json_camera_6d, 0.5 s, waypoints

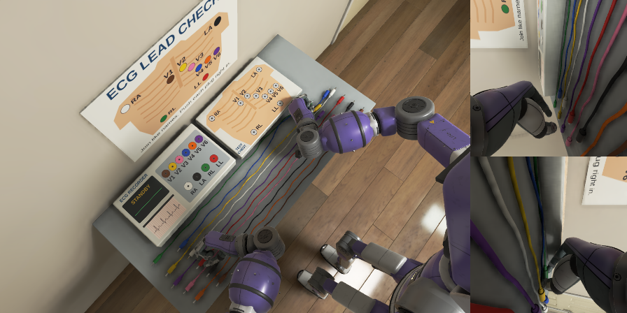R 256 -183 1140, 57 -41 71, -69 -71 14, 4, tips 14 33 124, 15 62 125, 6 44 74, -10 40 66. L -94 301 950, -56 74 38, 76 64 -12, 6, tips 15 -32 124, 15 -61 125, 6 -43 74, -10 -41 66. Base. Camera 1054, -1 -29 -96
{"right": {"position": [0.256, -0.183, 1.140], "rotation": [-0.449, 0.573, 0.686, -0.688, -0.711, 0.144], "gripper": 0.004, "thumb": [0.014, 0.033, 0.124], "index": [0.015, 0.062, 0.125], "middle": [0.006, 0.044, 0.074], "ring": [-0.010, 0.040, 0.066]}, "left": {"position": [-0.094, 0.301, 0.950], "rotation": [0.330, -0.220, 0.918, 0.760, 0.639, -0.120], "gripper": 0.006, "thumb": [0.015, -0.032, 0.124], "index": [0.015, -0.061, 0.125], "middle": [0.006, -0.043, 0.074], "ring": [-0.010, -0.041, 0.066]}, "base": [0.000, 0.000, 0.000]}

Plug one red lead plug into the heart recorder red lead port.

{"right": {"position": [0.256, -0.182, 1.141], "rotation": [-0.449, 0.575, 0.684, -0.690, -0.710, 0.143], "gripper": 0.008, "thumb": [0.019, 0.029, 0.125], "index": [0.015, 0.062, 0.125], "middle": [0.006, 0.043, 0.074], "ring": [-0.010, 0.040, 0.066]}, "left": {"position": [-0.094, 0.304, 0.957], "rotation": [0.334, -0.217, 0.917, 0.754, 0.646, -0.122], "gripper": 0.006, "thumb": [0.015, -0.032, 0.124], "index": [0.015, -0.062, 0.125], "middle": [0.006, -0.043, 0.074], "ring": [-0.010, -0.041, 0.066]}, "base": [0.000, 0.000, 0.000]}
